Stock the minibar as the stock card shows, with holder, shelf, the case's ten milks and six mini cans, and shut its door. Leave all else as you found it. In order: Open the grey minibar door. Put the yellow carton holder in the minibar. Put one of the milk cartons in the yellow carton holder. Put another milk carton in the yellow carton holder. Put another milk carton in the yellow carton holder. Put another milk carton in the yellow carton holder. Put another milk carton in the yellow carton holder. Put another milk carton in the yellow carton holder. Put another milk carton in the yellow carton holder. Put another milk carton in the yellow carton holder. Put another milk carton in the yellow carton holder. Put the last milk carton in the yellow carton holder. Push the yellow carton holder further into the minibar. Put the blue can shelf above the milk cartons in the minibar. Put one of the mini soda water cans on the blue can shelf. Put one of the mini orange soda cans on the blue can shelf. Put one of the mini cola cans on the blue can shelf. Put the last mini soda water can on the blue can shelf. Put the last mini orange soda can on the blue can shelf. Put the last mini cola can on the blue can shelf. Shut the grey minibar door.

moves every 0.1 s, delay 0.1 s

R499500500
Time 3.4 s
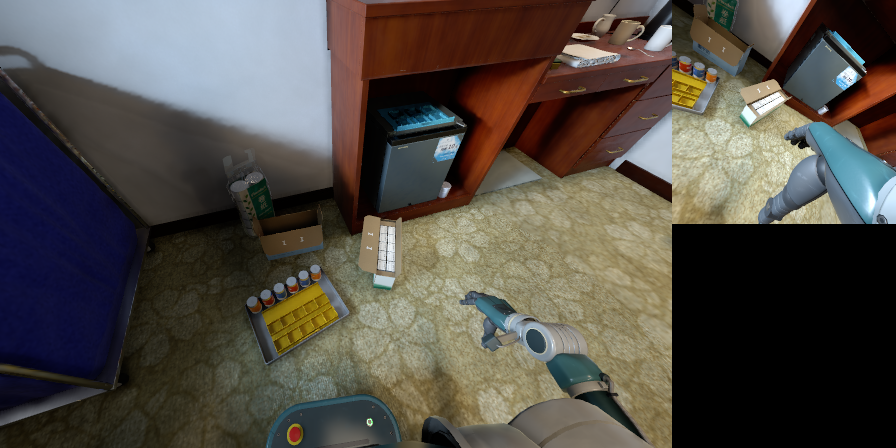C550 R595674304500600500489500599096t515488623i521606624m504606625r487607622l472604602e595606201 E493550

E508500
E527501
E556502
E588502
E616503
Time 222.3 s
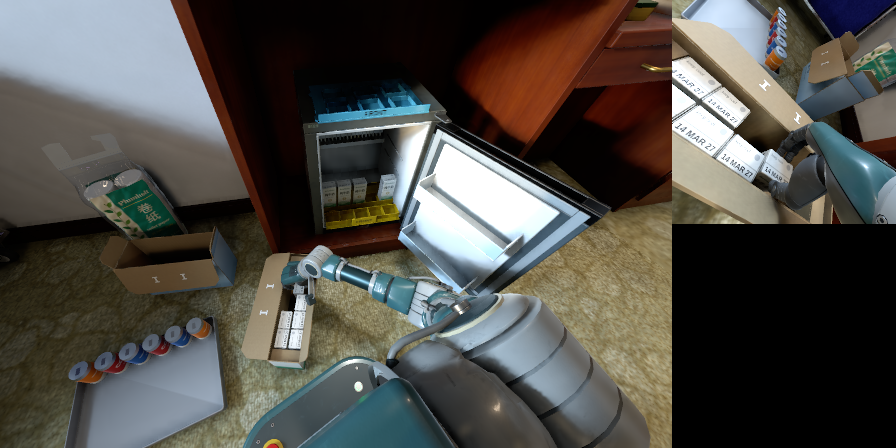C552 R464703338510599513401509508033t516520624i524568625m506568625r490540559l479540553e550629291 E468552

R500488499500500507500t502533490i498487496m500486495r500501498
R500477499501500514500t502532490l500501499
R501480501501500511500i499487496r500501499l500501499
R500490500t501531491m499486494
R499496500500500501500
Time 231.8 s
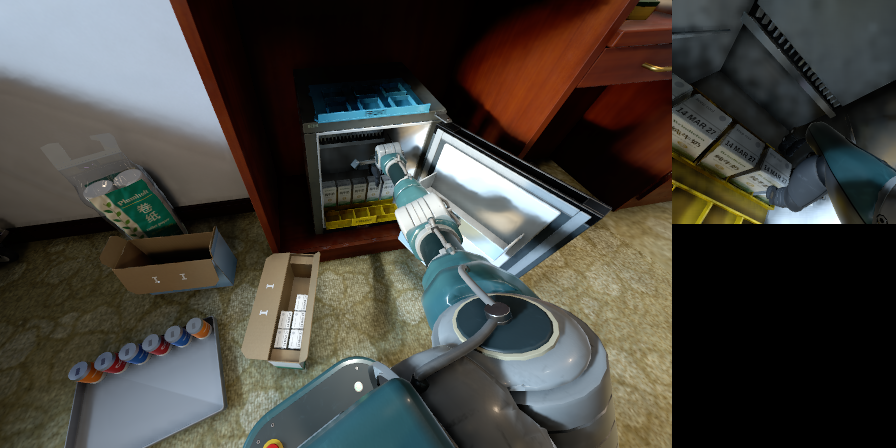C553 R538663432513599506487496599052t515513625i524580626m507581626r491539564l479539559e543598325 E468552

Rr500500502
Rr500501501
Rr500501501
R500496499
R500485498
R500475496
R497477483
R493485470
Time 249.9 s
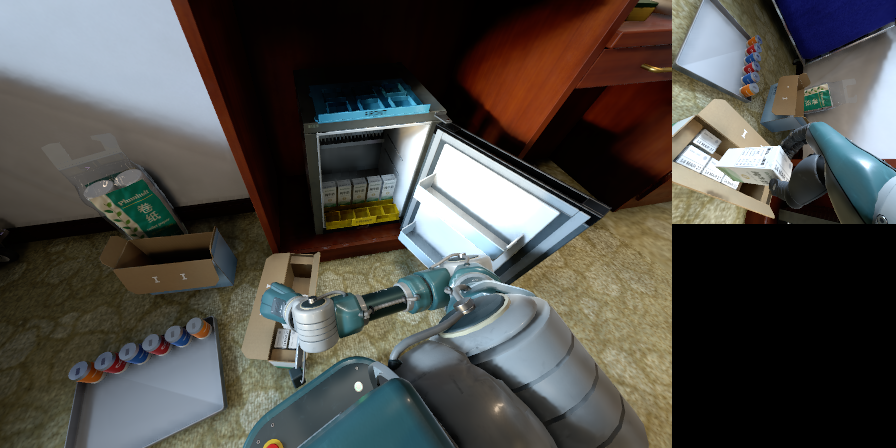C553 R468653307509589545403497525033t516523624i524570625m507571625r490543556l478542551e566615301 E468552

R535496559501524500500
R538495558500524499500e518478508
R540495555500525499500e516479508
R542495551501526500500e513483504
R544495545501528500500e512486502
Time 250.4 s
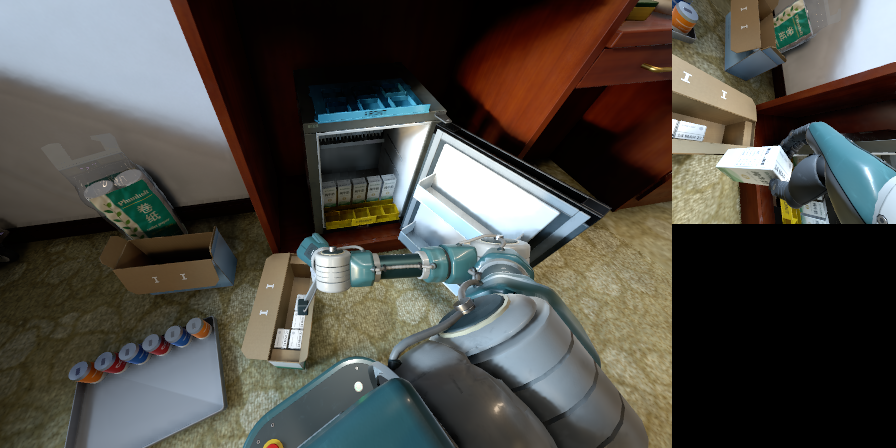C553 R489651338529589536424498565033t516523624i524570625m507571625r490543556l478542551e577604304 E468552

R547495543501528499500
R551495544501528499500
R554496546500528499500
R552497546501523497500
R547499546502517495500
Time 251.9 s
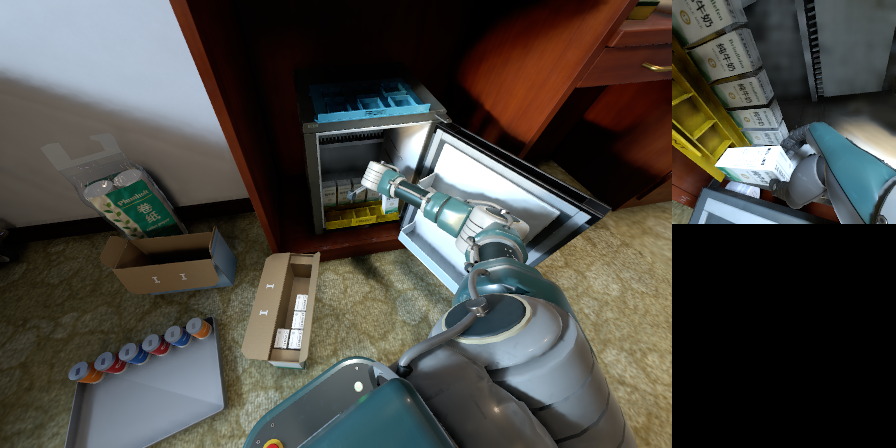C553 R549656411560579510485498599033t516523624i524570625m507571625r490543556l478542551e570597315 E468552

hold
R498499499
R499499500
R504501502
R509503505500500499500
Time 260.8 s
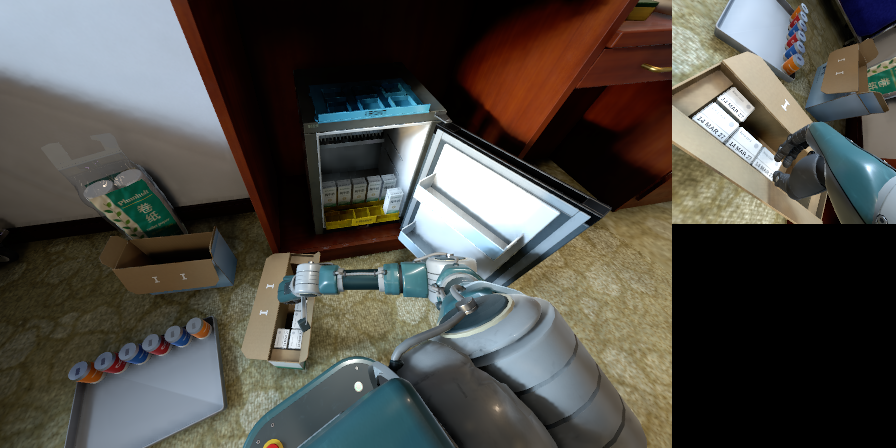C553 R468692322525594522403524508010t515534624i524559625m506560625r490540566l479539560e558620301 E468552

Re498516475
R500499500e497515476
Re498509484
hold
hold
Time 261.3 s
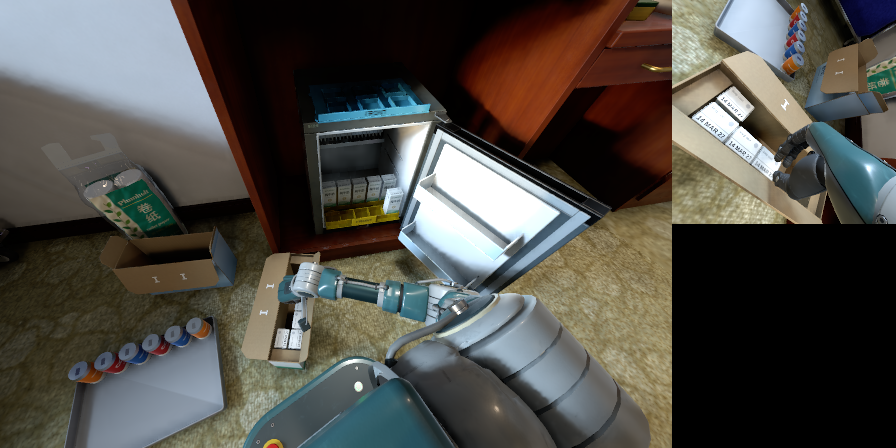C553 R468692322525594522403524508010t515534624i524559625m506560625r490540566l479539560e557627289 E468552

hold
R498509503500501500500
R496517505500502499500
R497515503500501497500
R498509501500500496500
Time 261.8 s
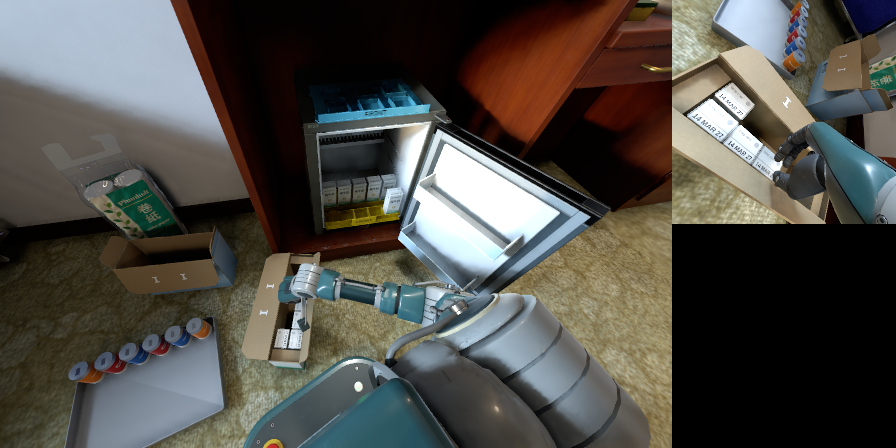C553 R468696323526594521404525509010t515534624i524559625m506560625r490540566l479539560e555628289 E468552

R499507500500500496500
R499505500500500496500
R500503500500500497500
Rt500498500i500504500m500503500
R500502500500500501500i500506501
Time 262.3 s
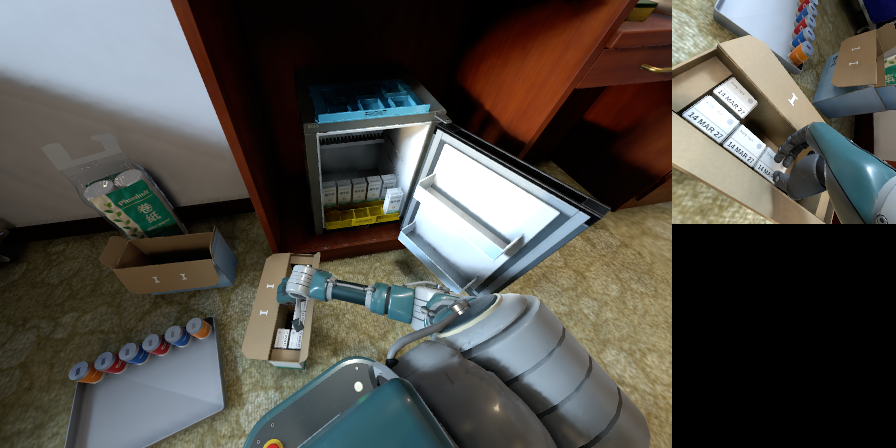C552 R467700323532592521405531509009t515534624i524558625m506560625r490540566l479539560e550629289 E468552

R499502500501500503500t500497500i500507501
R498501500501500503500t500496500i500510502m500503500
R498501500501500504500i501511502
R498501500501500506500t500496500i501514502m500504500
R500502500501500508500i501513502
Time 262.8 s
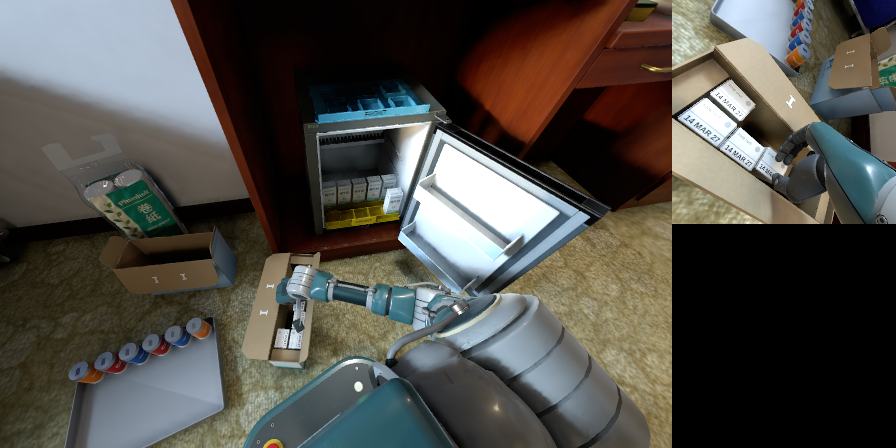C552 R465700324528594522404526509017t515530624i523561624m506564625r490540566l479539560e551630289 E468552

R500504500501500509500t501497500i501514502m500503500
R501504500501500508500
R502504500500500504500
R503504499500500502500t500499500
R503505499501500507500i500499500
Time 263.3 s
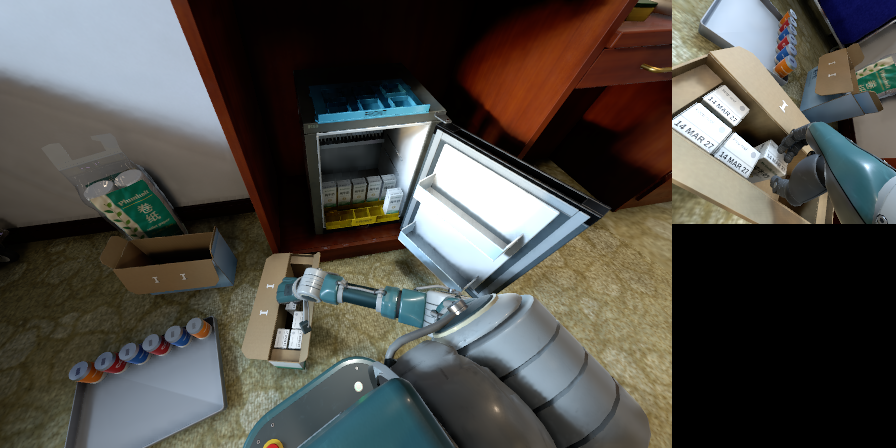C552 R464700324514596523401512509030t515526624i524576626m506568625r490540566l479539560e556629287 E468552

R504505499501500513500i500496500
R504505499501501516500i501494500
R504504499502501517500t500498500i501496499m500502500
R504502499502500518500i500497499
R504499499502500517500t500496500i500500499m500504500
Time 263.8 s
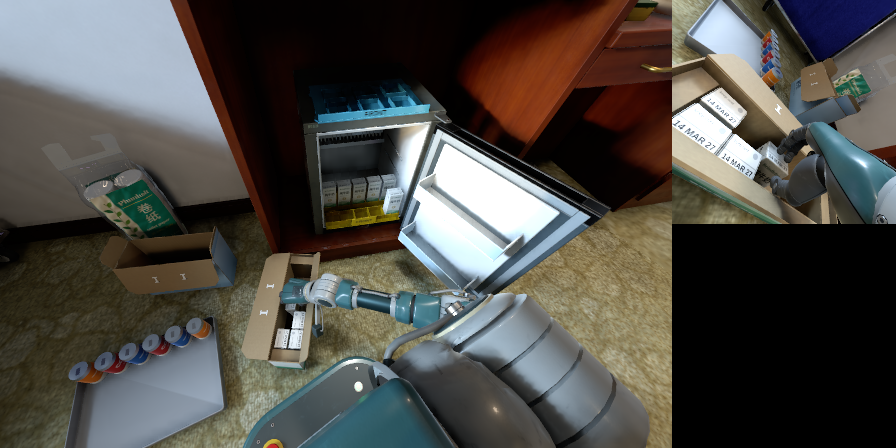C552 R464701324491596525401488510030t515526624i524573626m506568625r490540566l479539560e563627283 E468552

R502499500t500494500m500504500
R500501500500500501500t500493501
R498502500500500498500t500489501i500503500m500504500
R498502500500500496500t500489501
R497504500499499488500t500490500
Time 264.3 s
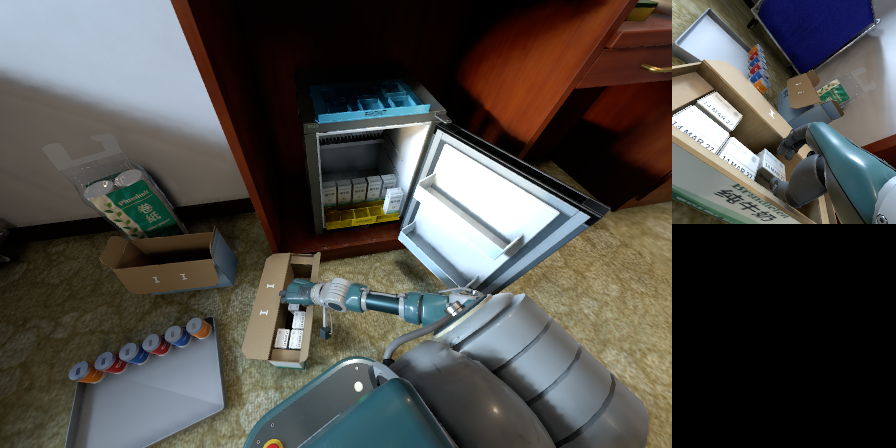C552 R463701324478594527404475510035t515523624i524573625m506573625r490540566l479539560e566626284 E468552

R497507500498499481500t500491500
R498507500498500478500
R499506500499500479500t500501500i500498500m500498500
R499504500499500486500t500505500i500496500m500497501
Rt500501500m500502501
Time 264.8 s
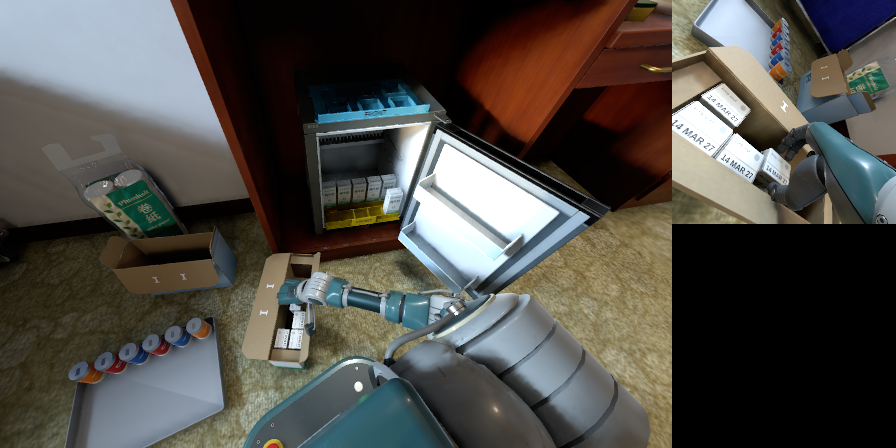C552 R463703324508597524401506510040t515517624i524575625m506570624r490540566l479539560e556630285 E468552

Ri500496500
R499503499i500496500
Ri500496500
Rt500508499i499498500m500498500r500500499
Rt502523495i498492498m500491497r500500497l500500498
Rt503537488i498485495m500485494
Rt504541485i498483494m500483492r500500497l501500497
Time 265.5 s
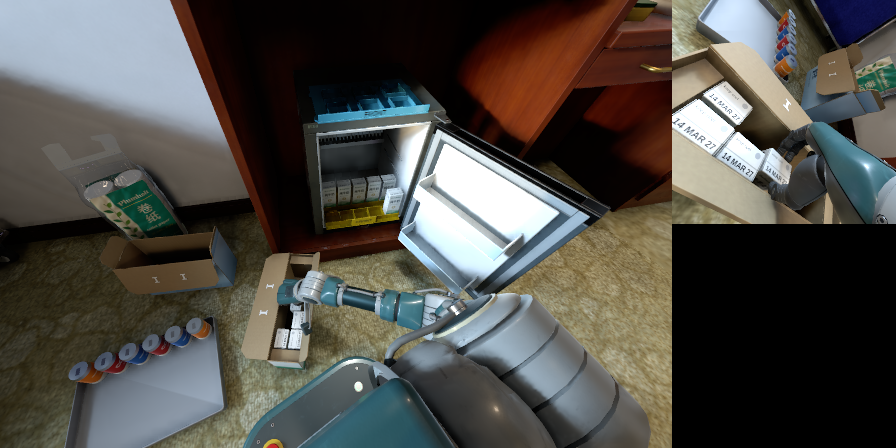C552 R463703324512597523401510510035t515519624i523569625m506568625r490540566l479539559e555630285 E468552

Rt504541485i498482494m500481492r500500497l501501497
Rt504540485r500500497
Rr500500497l500500498
Rr500500497l500500498
hold
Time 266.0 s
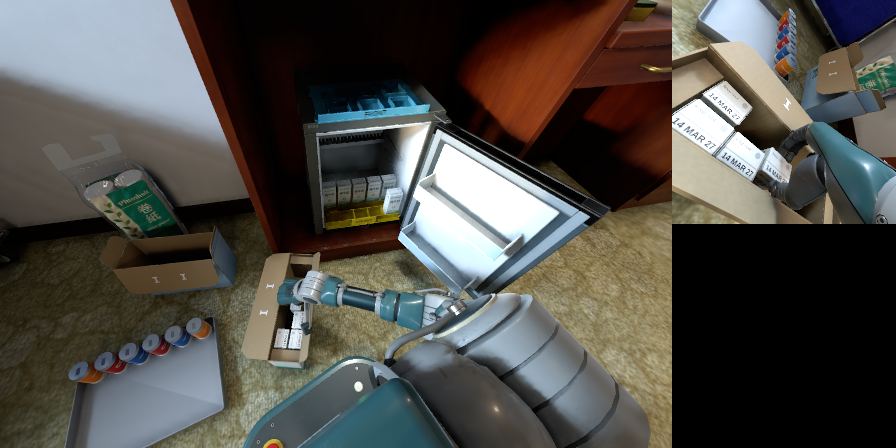C552 R463703324512597523401510510032t515520624i523568625m506568625r491540561l479540555e555630285 E468552

Rt503538486i498484495m499483493r500501497l500501498
R499500499500500500500t503537487m499484494l500501498
R499488499501500507500t503536488i499485496
R499476499501500514500t503535488m500484494r499501499l500501498
R500480500501500511500
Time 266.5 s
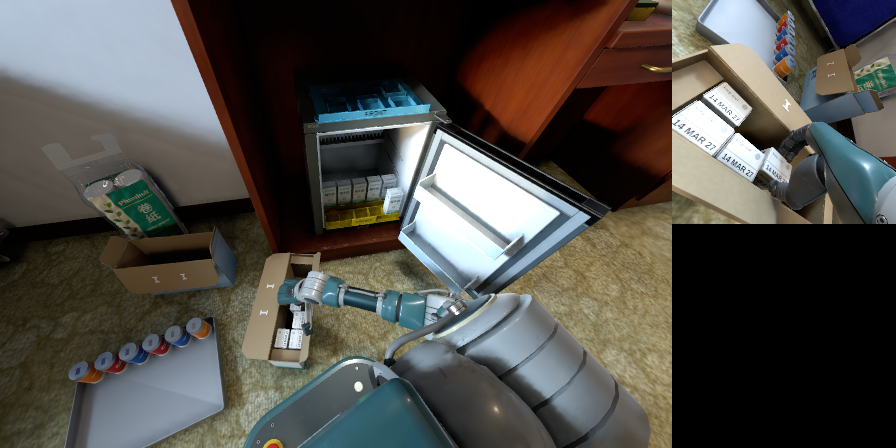C553 R463702324508597523401506510033t515521624i523569625m505568625r491541557l479541552e557629284 E468552

R500491500t502533489r499501499l500501499
Rt502532490i498486496m500484494r500501499
Rm500485494r500502499
R500494500t502531490i498487496
R500471500t502530491
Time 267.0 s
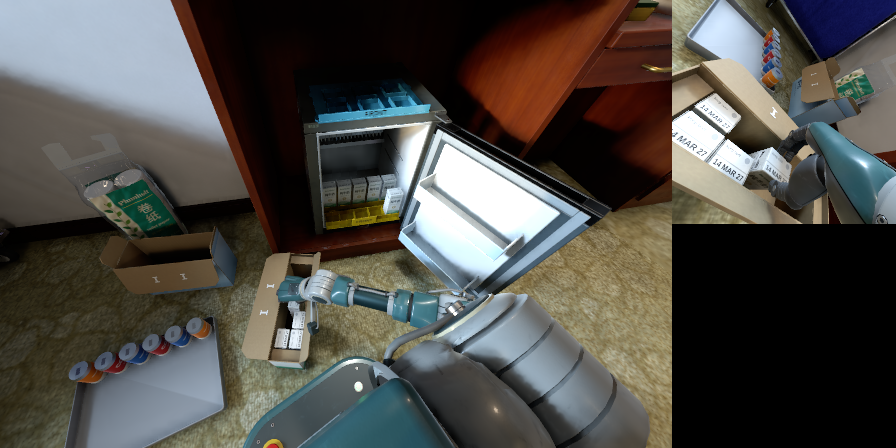C553 R463697324499597524401496510033t515521624i524569625m506569625r490542556l478542551e562628284 E468552

R500447499
R500436499501500501500
R500434500t502531490
R500434500
R503438502501501500500e503491514
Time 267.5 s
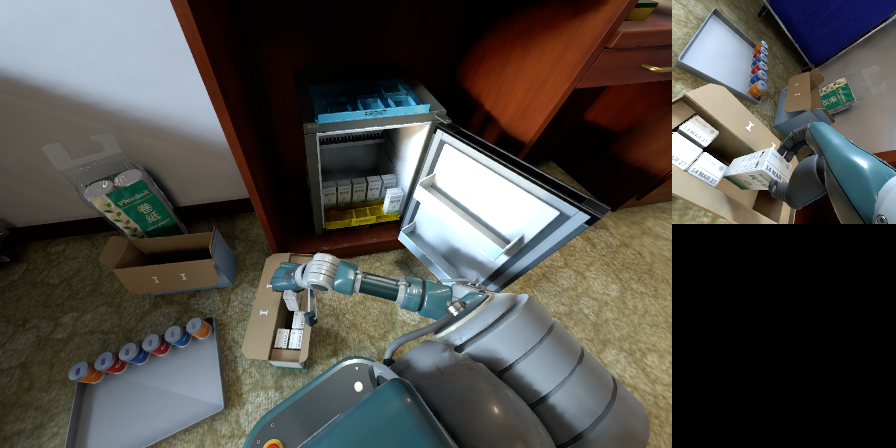C553 R463671324497597525401495510033t515521624i524569625m507569625r490543556l478542551e567623288 E468552

R517455512501510500500t502533489i498485496m499484493e510492504
R533474524500521500500t502534489
R544487532500528499500m499483493
R549493536500531499500
R551495538500532500500
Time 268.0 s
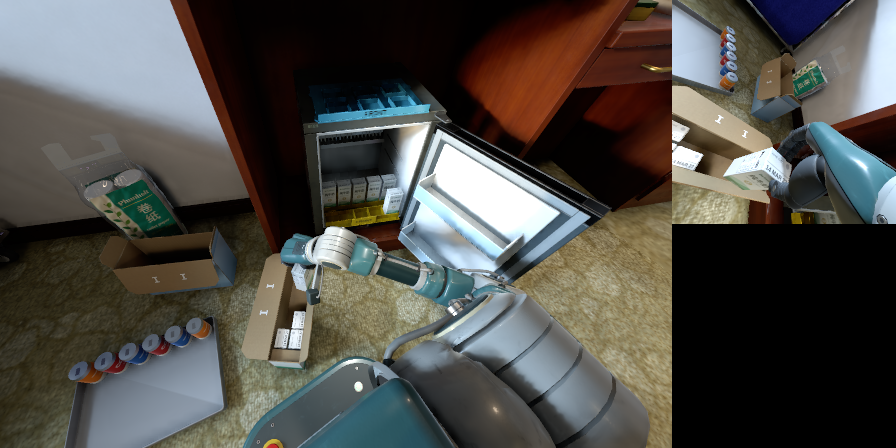C553 R476650333504597526407494536033t515521624i524569625m506569625r490543556l478542551e574618289 E468552

R551495538500532500500
R552495539500532499500t502533490m499484494
R553495541501532499500
R554495544501532499500
R554496546500532498500
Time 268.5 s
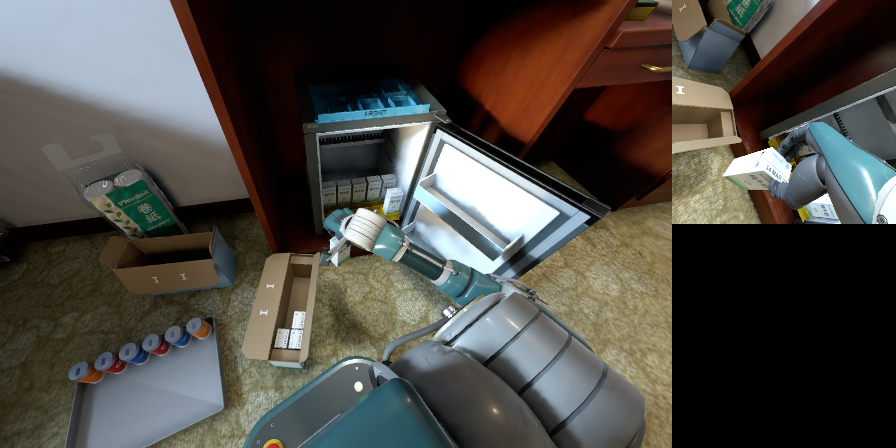C553 R505648353517597519443494582033t515521624i524569625m506569625r490543556l478542551e581616283 E468552

R548497547501527497500
R540499547502521495500t502531490i498486496
R532500547503512491500
R525501549503505489500
R519502551502501490500
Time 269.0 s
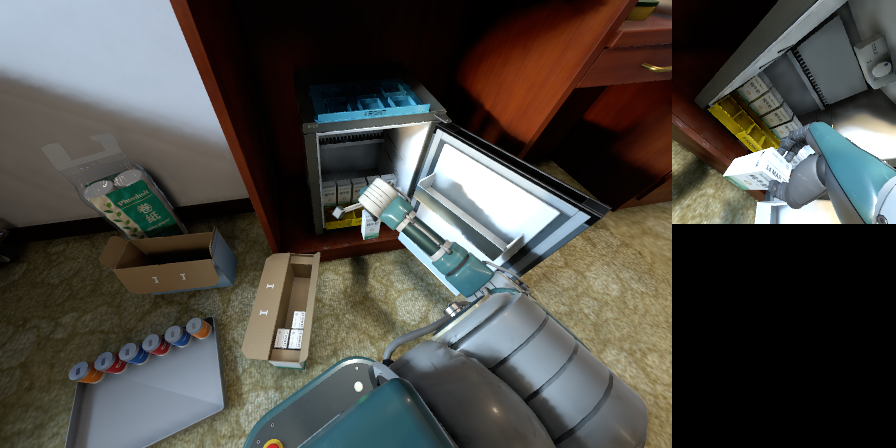C553 R529647377530595510483495598033t515521624i524569625m506569625r490543556l478542551e576616290 E468552

R512502551502500492500
R503501550
R496502547
R494508538
R494514528
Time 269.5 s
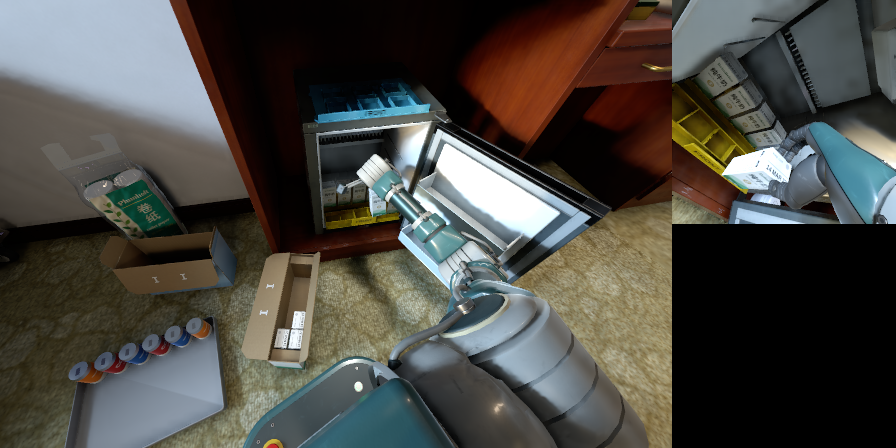C553 R535649404540591511484495599033t515521624i523569625m506569625r490543556l478542551e564613305 E468552

R496510515
R498503505
hold
hold
R505503500
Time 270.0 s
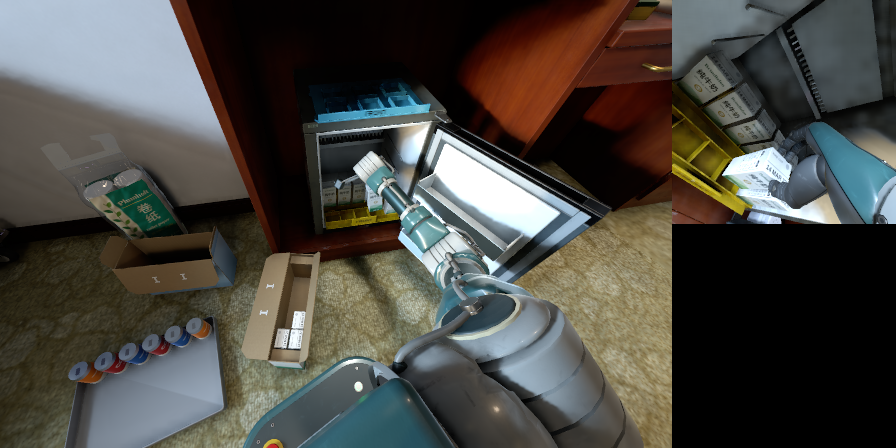C553 R534654412540591511483495598033t515521624i523569625m506569625r490543556l478542551e558612309 E468552

R510507500499500500500
R508507499
R502504499
R500504499
R500503500t501532490i499486496
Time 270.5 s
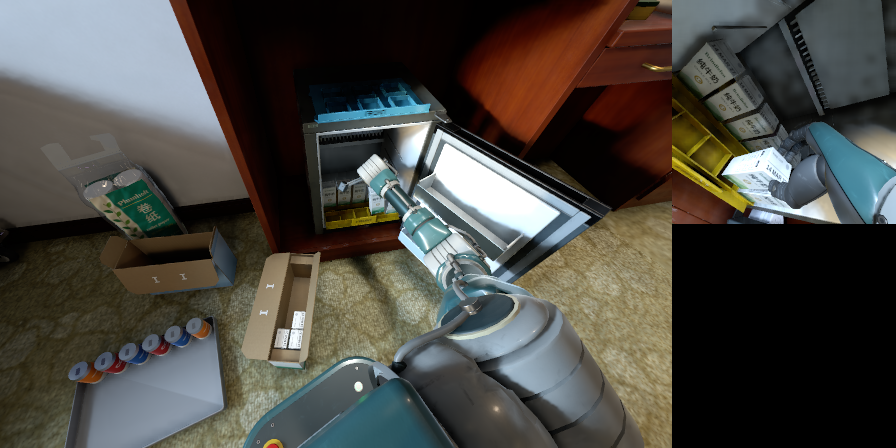C553 R537657412540591511483496599033t515521624i523569625m506569625r490543556l478542551e559612308 E468552

R500501500
R499499499
R495498498
R493498498
R494498499
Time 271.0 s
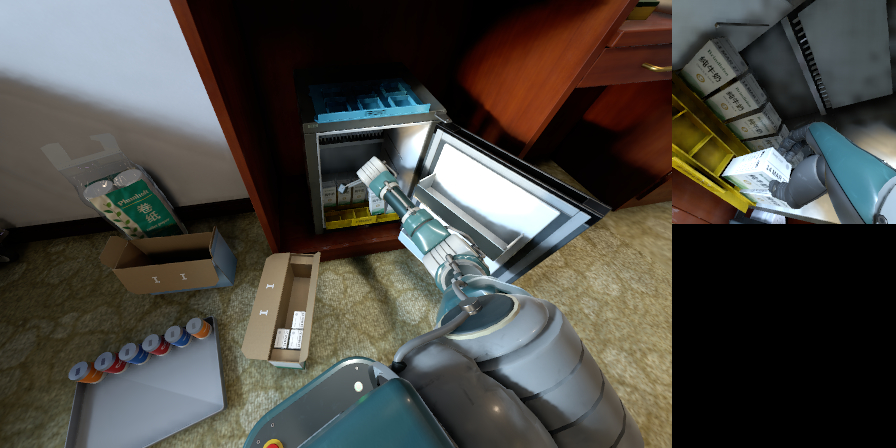C553 R536658412540591511483496599033t515521624i524569625m506569625r490543556l478542551e558613308 E468552

hold
R502501500500500501500t501531490i498487496
R505504500500500502500
R507504500499500504500
R508502501499500505500
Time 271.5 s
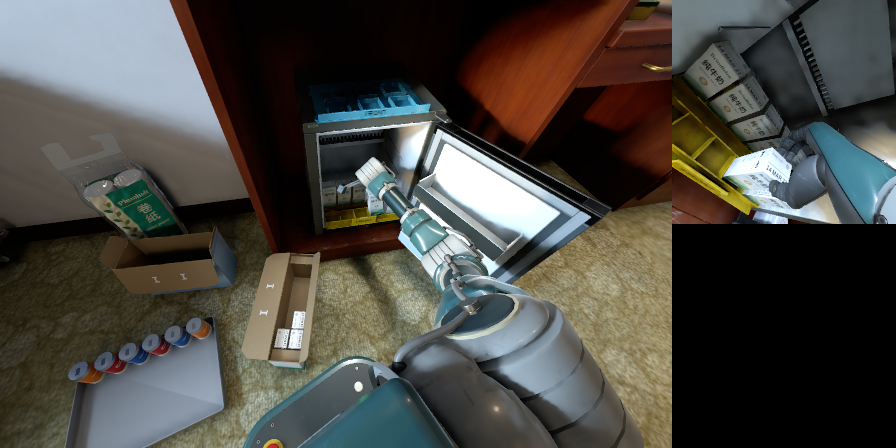C553 R536660412539591510483496599033t515521624i524569625m506569625r490543556l478542551e558613308 E468552

R509500501499500506500
R508500501500500506500t502532489i499486496
hold
R501498499500500501500
R500498499
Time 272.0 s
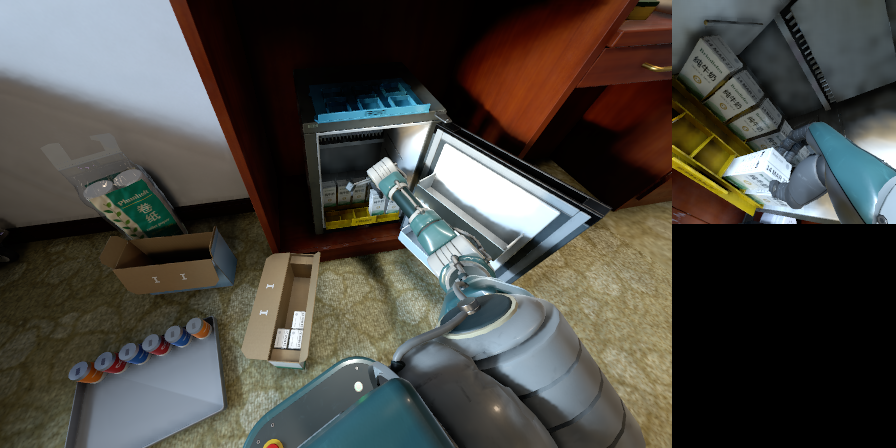C553 R539661412530595509484495599033t515521624i524569625m506569625r490543556l478542551e561612307 E468552

hold
R501499500
R504502500499500503500
R507506500499500506500t502525493i498489497m500487495
R506504500t500509499i499496500m500495499
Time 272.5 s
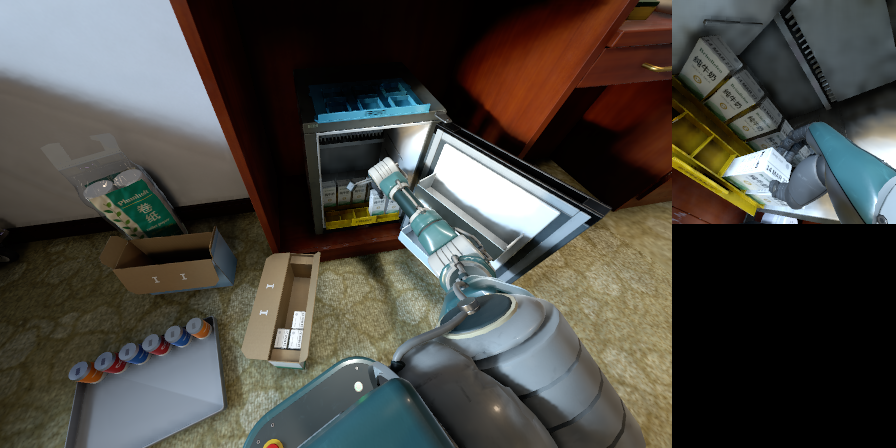C553 R540662412528596509484496599033t515521624i525569625m506569625r490543556l478542551e561612307 E468552

R502500500500500502500t500499500i500501500m500501500
Rt500499500i500501500
Rt500499500i500502500m500502500
Rt500499500i500503500m500502500
Rt500496500i500506500m500506500r500499501l500499501
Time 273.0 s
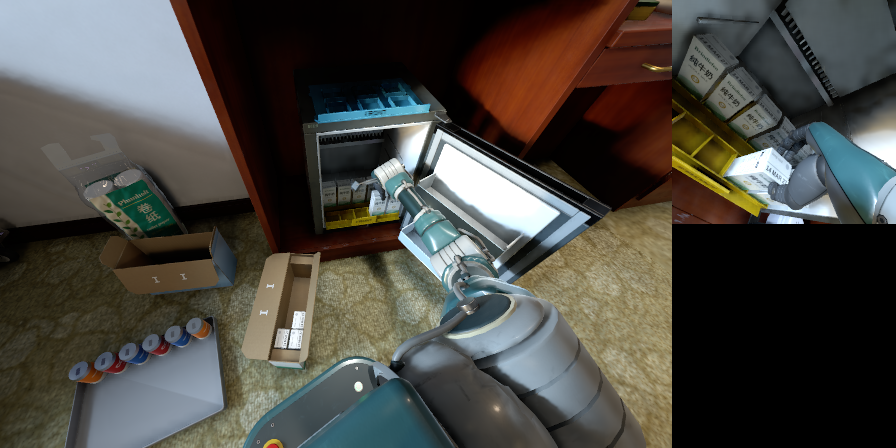C553 R541663413524597508484496599038t515518625i524571625m506571626r490543556l478542551e562612307 E468552

Rt500493500i500509500m500509500r500499502
Rt500495500r500498506l501498505
Rt500498500r500499504l501499504
Rr500497504l501499506
Rt500501500r500499505
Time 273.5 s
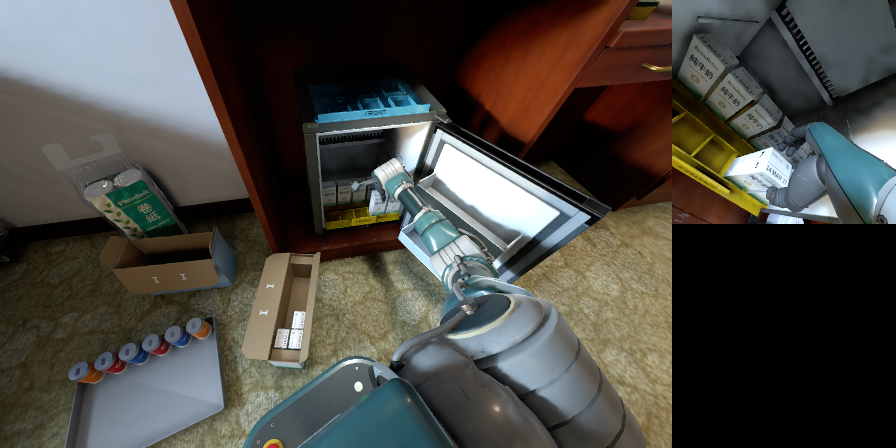C553 R541663413524597508484496599052t515512625i524580625m506580626r490541561l479540555e562612307 E468552

Rl500499504
Rl500500502
Rl500500501
Rr500500501
hold
R500499499
R500496499
R500484499
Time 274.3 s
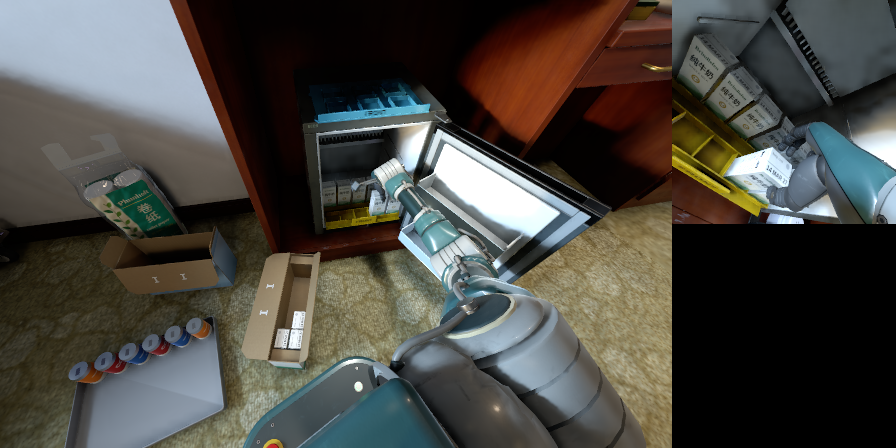C553 R541663412524597508484496599052t515513625i524580625m506580626r490540566l479539559e562612307 E468552

R499473495
R494473473
R488480448
R483488436
R479493435e523508468
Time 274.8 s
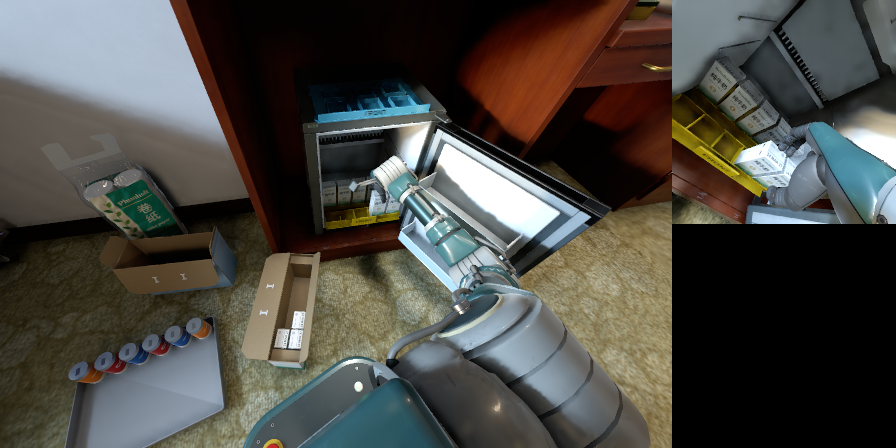C553 R537652398524597509484495599052t515513625i524580625m506580626r490540566l479539559e570613300 E468552

R476498438
R473501441t500501500
R467505443498502502500
R462509445497504504500i499499500m500499500
R458512447496505504500
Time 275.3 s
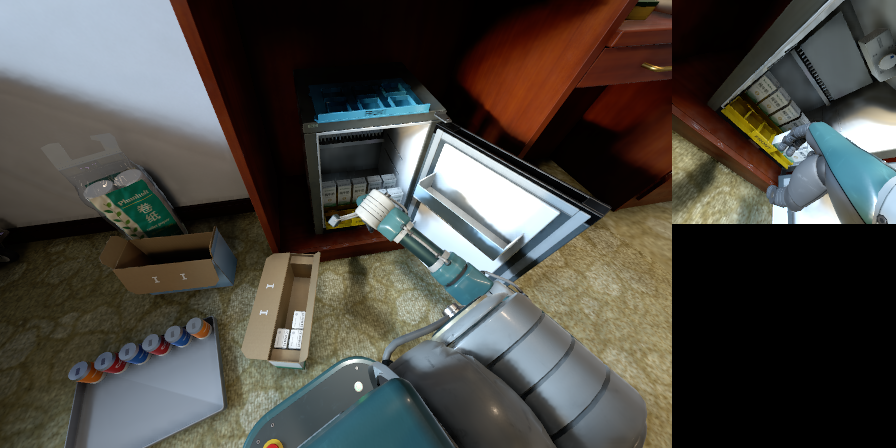C553 R522652366522597508486495599051t515514625i524580625m506580626r490540566l479539559e577619284 E468552

R456514449496504504500t500501500
R455514451497504504500e474520480
R456514452497504505500e472519479
R456514452497504505500t500501500m500499500e470518477
R456515452497504504500e469517476
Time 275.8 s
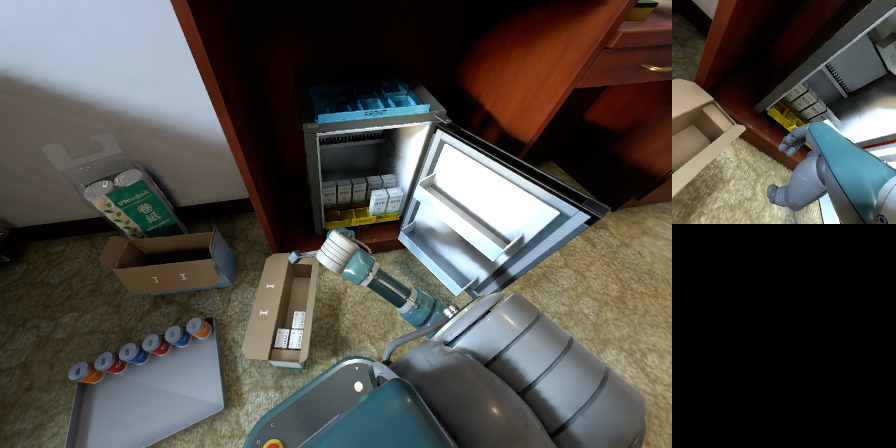C553 R498660339514599501494500600050t515514625i523579625m506579626r490540566l479539559e563631273 E468552

R456514452497505504500t500505499i500497499m500497499r500500499e468515475
R456514452497505504500t500501500i500498500m500499500r500501500e468513473
R456514452498504505500t500505499i500498500m500497499r500500499e472509478
R457515452498504505500t500499500i500501500m501500500r500500501e476506487
R457515453497504504500i501500500m501500500e474505485
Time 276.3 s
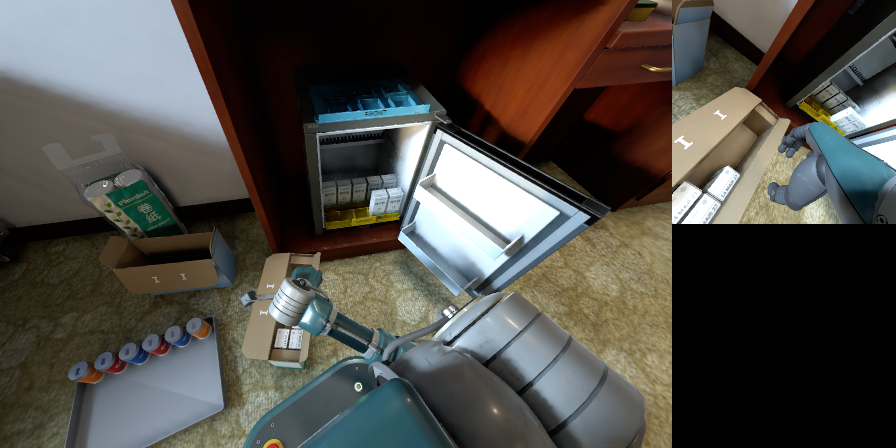C552 R473668313506600496503504600044t515518624i523577625m506576625r490540566l479539559e546638260 E468552

R459516455497504504500m500501500e471504478
R466524463498503504500e478502478
R476533474498502503500e487501483
R487544486e496500494
R496548494e504500510
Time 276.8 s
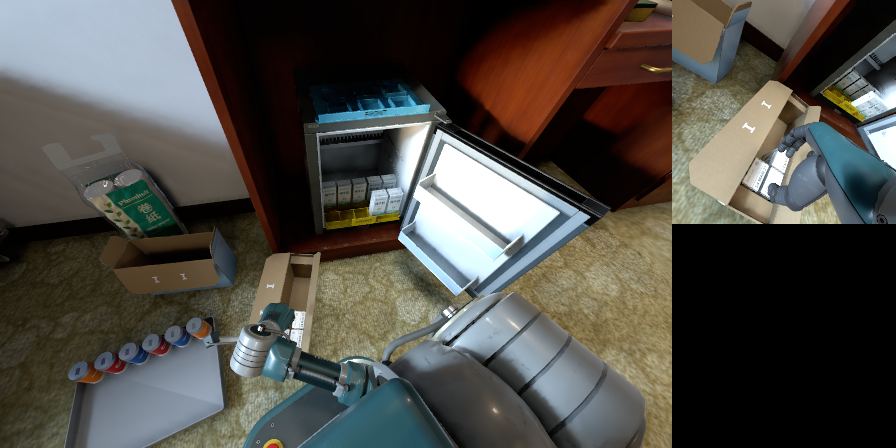C552 R455682294500600492508508599045t515517624i524577625m506577625r490540566l479539559e534640251 E468552

R501532499i499500500e506500514
R501511500
hold
hold
R503509499498501500500
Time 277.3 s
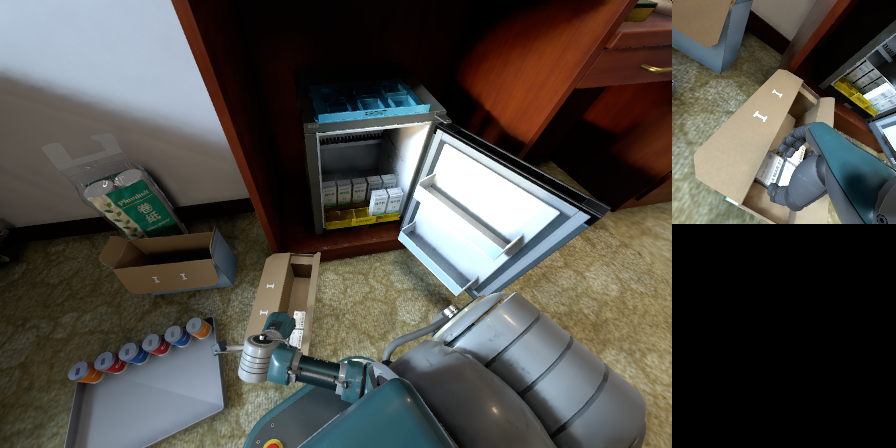C552 R455693294499600492508508599046t515516624i523577625m506577625r490540566l479539559e535640254 E468552

R505518498497502500500
R504518498497501500500
R501513499498500500500
R500507500
R500503500
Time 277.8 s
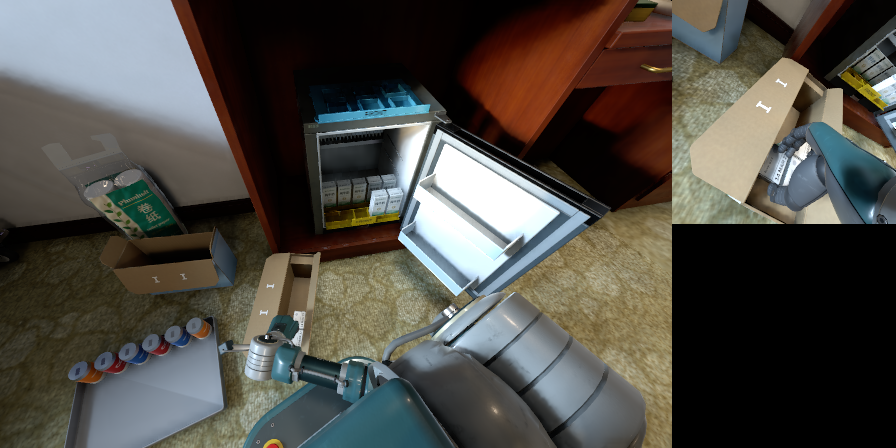C552 R456700293499599488509513599045t515516624i523576625m506577625r490540566l479539559e535640253 E468552

R501503504i501501501m500500501
R501503508500500500500
R501503511i501503501m500501501
R501504510500500500500m500502501
R501504506i501504500
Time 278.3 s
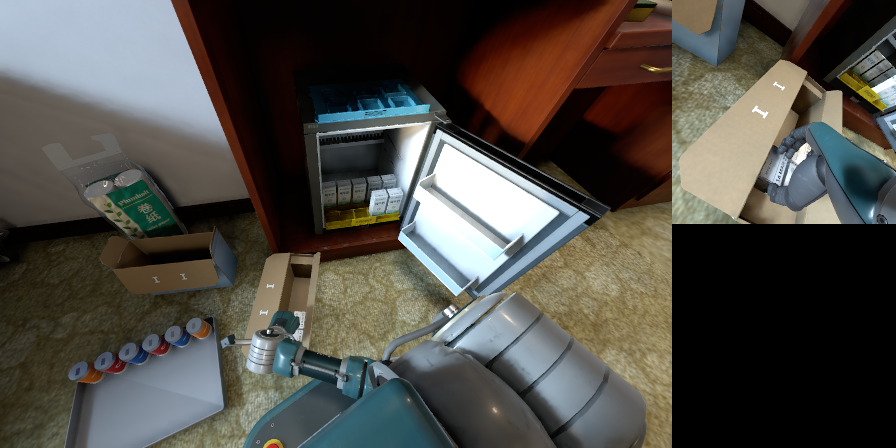C552 R456700297498599488510512599044t515516624i523575625m506576625r490540566l479539559e535640255 E468552

R501504501502500499500i501504500
R501506497512500498500
R501508495521500498500i501503500m501503501e500500494
R500505495519500498500i499500500m501504501
R500502497513499499500t500497500i499502500m500506501
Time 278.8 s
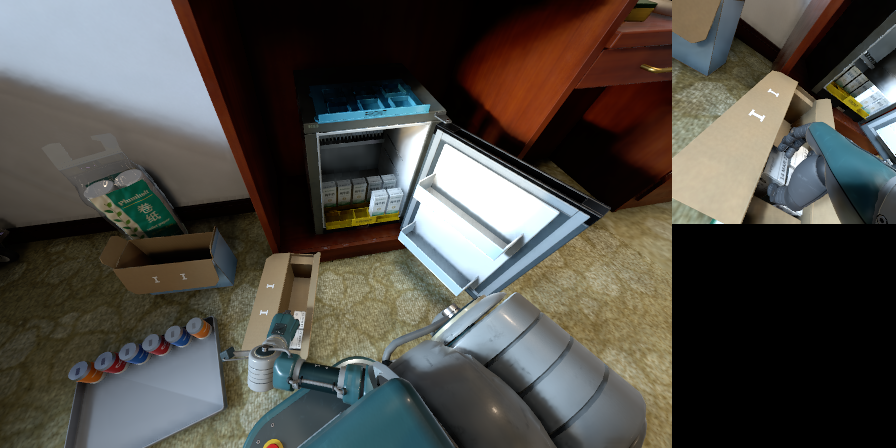C552 R457702298501600510510490599047t515516624i525579625m507577625r490540567l479539559e535640254 E468552

R500500500i499501500m500506501
R500500502501500500500t500497500m500502500
R500500504499501500500t500496500i500503500m500502499
R500501503497500500500t500496500
R500503503493500501500t500497500
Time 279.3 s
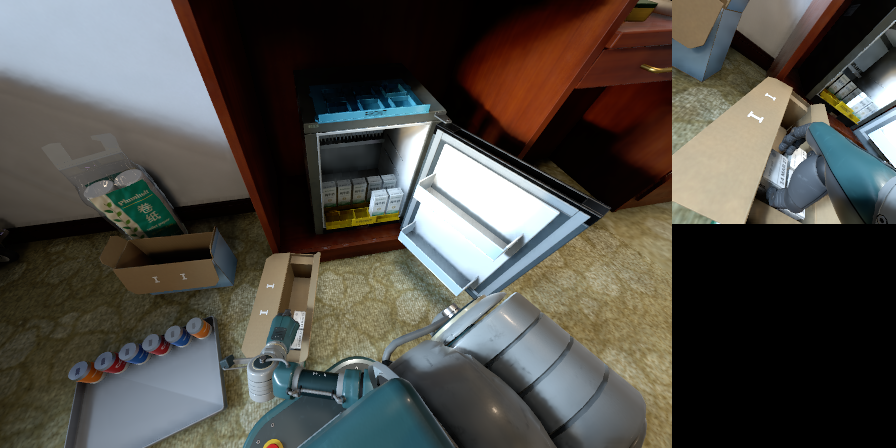C552 R457702299502599516510484598056t515511624i523581625m507583625r490540567l479539559e535640253 E468552

R500506503488500501500
R501507503486500501500
R500507503487500501500i500497500m500497500
R500504502492500501500t500501500i500495500m500495500
hold
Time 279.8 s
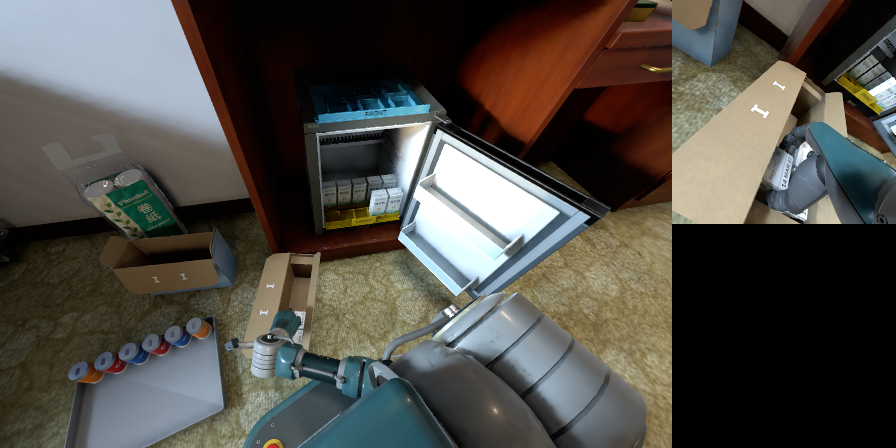C552 R457706299499600495510505599058t515508624i523582625m507582625r490540567l479539559e535640256 E468552

Ri500495500m500495500
R500500500500500500500i500496500m500495500
Rt500505500i500499500m500499500r500500499
Rt501518499i500494499m499495499r500500498l500500498
Rt502533494i499487497m499488496r500500497
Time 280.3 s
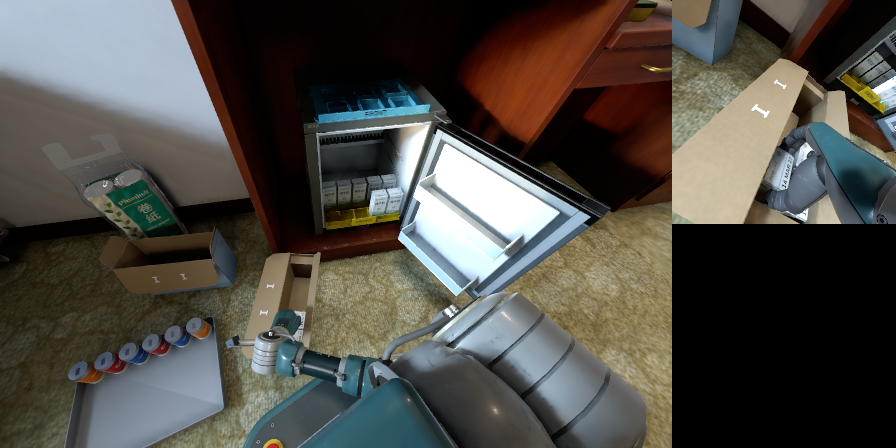C552 R457706299499600493510507599052t515509624i524576625m507577625r490540566l479539559e535640256 E468552

Rt503540490i498481496m499482494r500500497l501500497
Rr500500497
Rt504540489i498478495m500479494r500500497l501501498
Rr500500497l501501498
Rt503538490i498479495m500481494r500500497l500500498
Rt503534491i498483496m499485495r500500497l500500498
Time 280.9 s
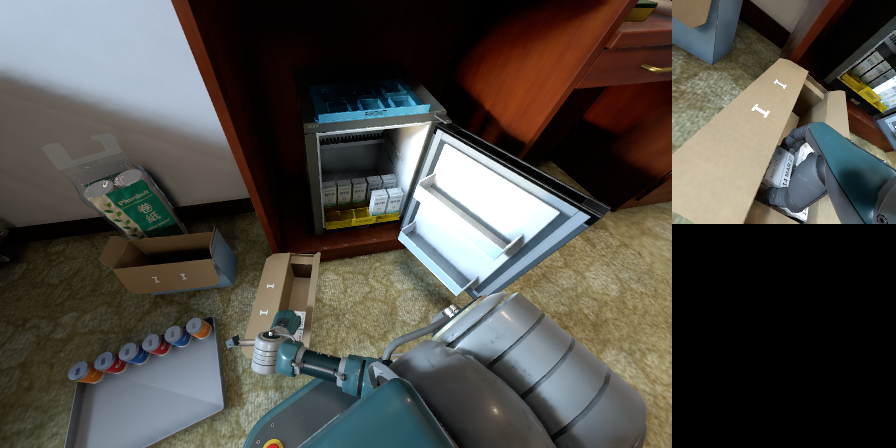C552 R457706299499600493510507599048t515512624i524575625m507575625r490540561l479540555e535640256 E468552

R500497499501500500500t502529494i499486497m499487496l500500498
R500486498507500499500t502524496i499488498m499489497r500501497l500501498
R499476496513500499500t502521497i499490499m500491498l500501498
R499480497510500499500t501520498i499491499m500492498
Rt501519498m500491498r499501499l500501499
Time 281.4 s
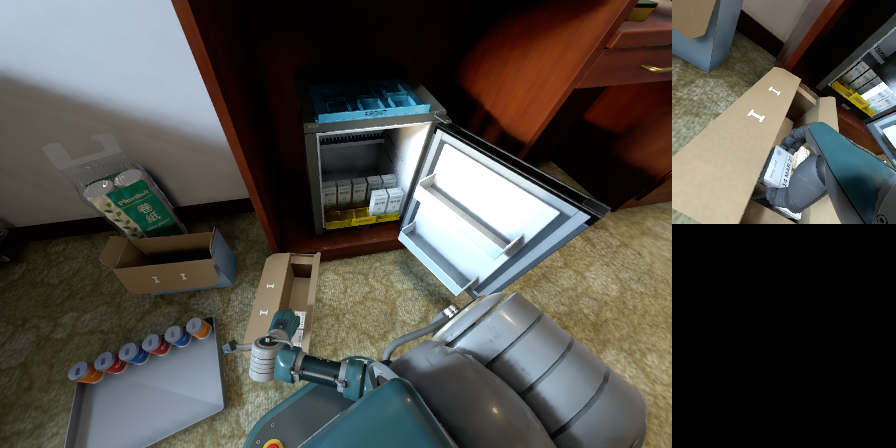C552 R457700299500600503510497599048t515512624i524575626m506576625r490541557l479541552e536640254 E468552

Rt501522497i499489498m499490497r499502499
Rt501526495i499487497m499488496
R499499499t502529494i499485497m499486496
Rt502532493i498484496m500485495r500501500
Rt503534492i498483496m500484495
R499500499
